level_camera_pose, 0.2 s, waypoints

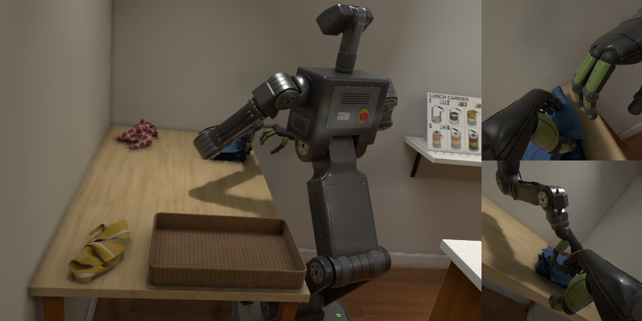R 210 649 1797, -61 79 -4, -79 -61 -5, 52, tips 15 13 124, 21 80 126, 4 80 125, -13 81 122, -27 83 109. L 111 652 1819, -6 94 33, 14 33 -93, 60, tips 15 -9 125, 21 -84 125, 4 -84 125, -13 -85 122, -28 -87 109. Base. Camera 722, 5 38 93, 99 -13 0
R552662699439579496421439495052t500500500i500500500m500500500r500500500l500500500 L528663705494594533514533407060t500500500i500500500m500500500r500500500l500500500 B500500500

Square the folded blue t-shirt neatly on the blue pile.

Rm500501500l499500500 L526664705494594533514534407059t502499500
